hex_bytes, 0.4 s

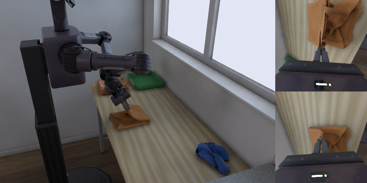R -70 756 1262, 41 90 16, -84 44 -32, 5. L -123 756 1401, 41 90 16, -84 44 -32, 4. Base. Camera 892, -1 45 89, 100 1 0

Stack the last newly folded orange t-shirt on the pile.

805A7596E881802800F667FCA6D9798718017FBFC9800800800
